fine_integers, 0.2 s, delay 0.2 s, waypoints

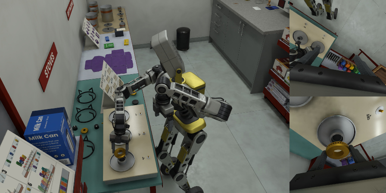R 516 114 170, 24 29 -93, -77 63 0, 71. L 330 311 490, 0 0 -100, 0 100 0, 110. Base. Camera 750 1030 1285, -33 -72 -61, -88 46 -6
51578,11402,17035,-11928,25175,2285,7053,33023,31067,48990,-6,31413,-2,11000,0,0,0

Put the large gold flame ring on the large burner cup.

51668,12011,15633,-11870,25170,2313,6051,33021,30926,49012,-5,31413,-7,11000,0,0,2
